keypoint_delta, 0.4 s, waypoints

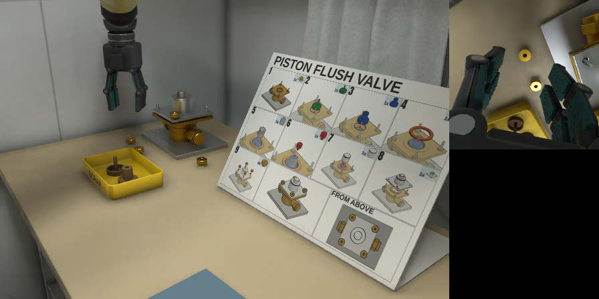R -247 325 1102, 0 100 -1, 99 0 -14, 57. Camera 437, 0 38 92, 100 0 0

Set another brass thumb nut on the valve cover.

R500544499504501464495501542
